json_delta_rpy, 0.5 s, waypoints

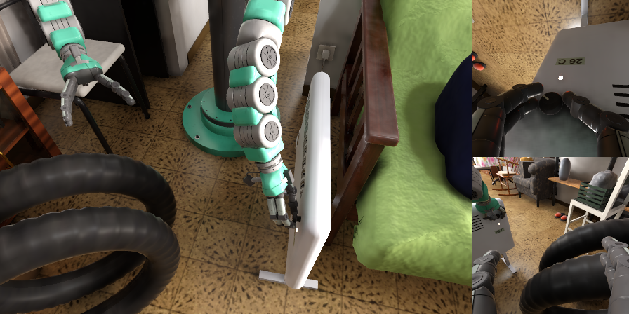R 714 -298 722, 79 48 -38, 55 -83 11, 126, tips 0 -75 146, 12 74 147, -12 74 147. L 900 163 532, 41 37 -84, -87 44 -23, 27, tips 0 24 146, 12 -17 145, -12 -23 147. Camera 1280 31 1220, -64 0 -77, 0 100 0

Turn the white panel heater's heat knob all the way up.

{"right": {"position": {"x": 0.0, "y": 0.2, "z": 0.0}}, "left": {"position": {"x": -10.1, "y": -31.0, "z": 8.3}, "grip": 0.57, "thumb": {"thumb_x": 0.0, "thumb_y": 21.6, "thumb_z": -0.3}, "index": {"index_x": 0.0, "index_y": -27.7, "index_z": 1.6}, "middle": {"middle_x": 0.0, "middle_y": -22.1, "middle_z": 0.1}}}
